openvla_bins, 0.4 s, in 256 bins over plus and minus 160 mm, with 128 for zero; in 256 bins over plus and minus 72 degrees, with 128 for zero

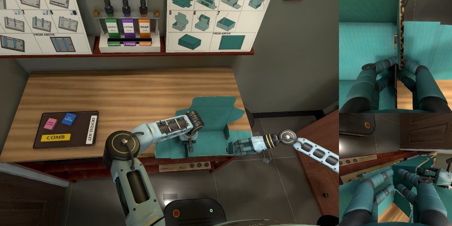R 317 173 860, -80 33 51, -60 -34 -72, 7, tips 19 -12 131, 19 11 131, -19 10 131, -19 -11 131. L 78 133 890, -6 45 89, -100 3 -8, 0, tips 18 6 130, 19 -4 129, -19 -5 130, -19 8 130. Base. Camera 1637, 6 -47 -88

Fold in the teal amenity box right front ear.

101 123 126 129 137 123 15 128 128 128 128 128 128 128 128 128 128 128 128 128 128 128 128 128 128 0 128 128 128 128 128 128 128 128 128 128 128 128 128 128 128
